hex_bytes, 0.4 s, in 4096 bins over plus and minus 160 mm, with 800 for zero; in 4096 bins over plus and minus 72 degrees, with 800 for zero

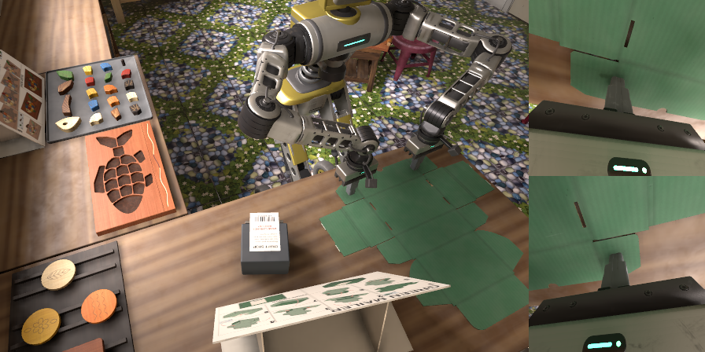R 265 852 658, 2 100 0, -90 2 -44, 0. L 488 852 759, 1 100 -1, -90 0 -44, 0. Base. Camera 867, 0 77 64, 100 0 0

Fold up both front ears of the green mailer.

7429497FC7F780177CFEF63B94E8007FA7F877BFFF800800800
